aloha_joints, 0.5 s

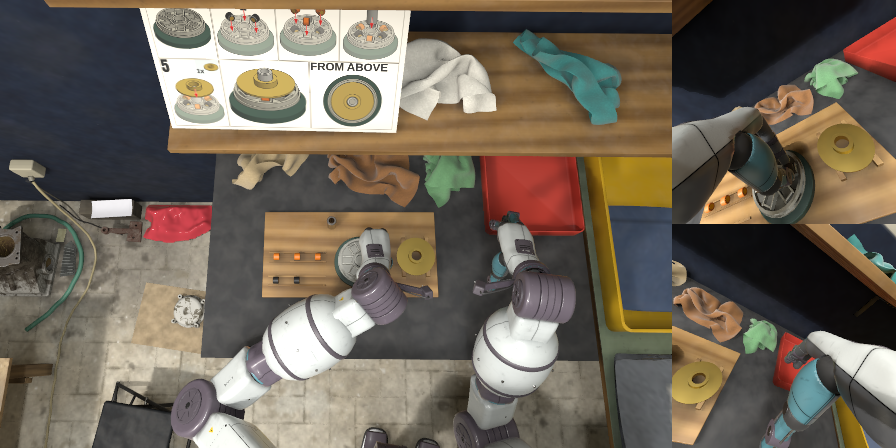R joints 46 -18 -17 123 -24 -110 3, 639 11 169, 0 0 -100, 100 0 0, 119, tips 21 -14 152, 30 130 154, 6 130 155. L joints 43 48 -25 132 23 -95 58, 600 268 75, 0 0 -100, -96 -28 0, 1, tips 22 -42 153, 24 -72 155, 9 -56 78. Torso joints 449. Base. Camera 369 321 1209, 25 5 -97, 19 -98 0
[0.749, 0.833, -0.443, 2.296, 0.397, -1.666, 1.013, 0.01, 0.022, -0.042, 0.153, 0.024, -0.072, 0.155, 0.009, -0.056, 0.078, 0.807, -0.323, -0.297, 2.154, -0.412, -1.919, 0.060, 1.00, 0.021, -0.014, 0.152, 0.030, 0.130, 0.154, 0.006, 0.130, 0.155, 0.449, 0.000, 0.000, 0.000]

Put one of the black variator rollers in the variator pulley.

[0.744, 0.833, -0.447, 2.293, 0.391, -1.659, 1.012, 0.00, 0.023, -0.051, 0.151, 0.025, -0.063, 0.153, 0.009, -0.056, 0.079, 0.807, -0.323, -0.296, 2.154, -0.411, -1.919, 0.060, 1.00, 0.021, -0.014, 0.152, 0.030, 0.130, 0.154, 0.006, 0.130, 0.155, 0.449, 0.000, 0.000, 0.000]
